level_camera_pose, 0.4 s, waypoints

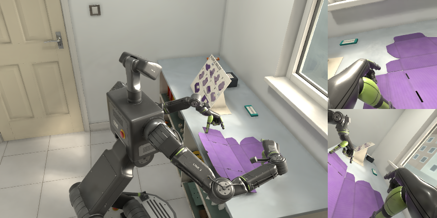R 508 992 1078, 5 82 57, 10 -57 82, 72, tips 15 -13 123, 15 106 124, 6 43 74, -10 40 66, -22 39 59. L 320 1075 1355, 13 89 -43, -91 -6 -41, 72, tips 15 12 123, 15 -106 124, 6 -44 74, -10 -40 66, -21 -39 59. Base. Camera 1905, 1 56 83, 100 -1 0
R627748519505582557510443582072t500500500i500500500m500500500r500500500l500500500 L580769589513589457409494459072t500500500i500500500m500500500r500500500l500500500 B500500500

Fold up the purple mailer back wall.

L578782588514589457409494459071t500499500m500499501r500500499
